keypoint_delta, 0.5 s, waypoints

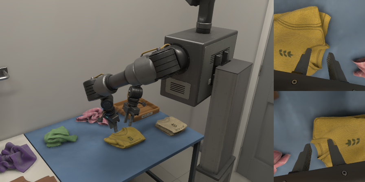R -24 890 1464, -20 97 -13, 64 3 -76, 36. L -108 892 1394, 17 97 17, -65 -2 76, 36. Base. Camera 1755, 2 41 91, 100 -4 0

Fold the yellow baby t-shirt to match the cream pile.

R487504514504501495504499495 L488504514503501496502499496 B500500500
